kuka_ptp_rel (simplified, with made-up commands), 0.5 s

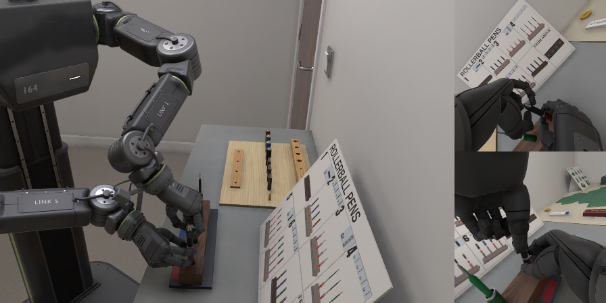R joints 40 31 -76 93 -19 -47 152, 581 -38 72, 49 69 -53, 82 -58 0, 7, tips 13 29 104, 20 48 105, 4 50 105, -9 36 47, -18 35 43. L joints 84 -2 -112 72 50 -80 110, 579 -38 118, 5 6 -100, -91 -41 -7, 0, tips 6 -32 89, 23 -47 92, 6 -38 58, -8 -34 53, -17 -34 47. Torso joints 801. Base. Camera 977 -480 616, -51 73 -46, 81 58 2

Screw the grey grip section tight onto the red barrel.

R: PTP_REL {A1 -0.03, A2 0.04, A3 0.00, A4 0.09, A5 -0.04, A6 -0.04, A7 0.01}
R: GRIP(0.0)
L: PTP_REL {A1 0.02, A2 0.02, A3 0.01, A4 0.10, A5 -0.02, A6 -0.06, A7 0.06}
L: GRIP(6.1)
L: SET_thumb({thumb_x 11.2, thumb_y 1.8, thumb_z -0.6})
L: SET_index({index_x -9.2, index_y -2.4, index_z -0.6})
